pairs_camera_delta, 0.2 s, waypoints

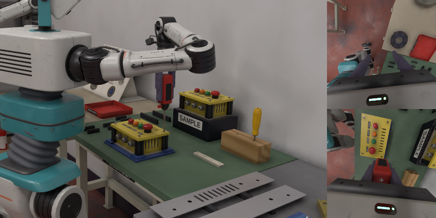R 5 -47 1541, -2 96 27, 79 -15 60, 42. L -520 -190 1771, -3 96 28, 50 -22 84, 84. Base. Camera 598, 3 -96 -27

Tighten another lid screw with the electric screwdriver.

R: position x=+1 y=+3 z=+1 rotation rx=+0.1 ry=-1.9 rz=-0.5 grip=-10 | L: position x=+1 y=+0 z=+0 rotation rx=+0.0 ry=+0.0 rz=+0.1
